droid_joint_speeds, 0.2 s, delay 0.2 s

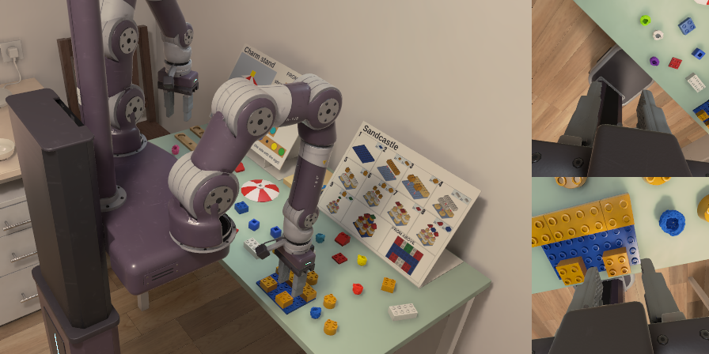R joints 2 31 54 101 -1 -6 1, 308 -197 71, -1 0 -100, -3 -100 0, 44. L joints 24 0 9 139 0 31 11, 274 283 325, 1 0 -100, 57 -82 0, 41. Torso joints 808. Base. Camera -396 -916 1057, 53 64 -56, 80 -60 7

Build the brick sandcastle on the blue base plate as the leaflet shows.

[0.40, 0.36, -0.35, -0.65, -0.15, 0.61, 0.08, 0.53, 0.02, 0.01, -0.03, 0.03, 0.01, 0.00, -0.02, 0.56, -0.001, 0.000, 0.000, 0.00]
